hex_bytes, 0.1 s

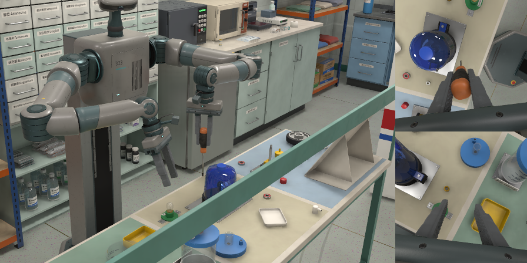R -68 821 1562, 32 94 -11, -32 0 -95, 56. L 47 789 1812, 1 100 -1, -97 1 23, 29. Base. Camera 1020, 1 38 92, 100 -3 0

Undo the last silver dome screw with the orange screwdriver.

8008008008008008008F27787B27F17FE800A59D9D800800800
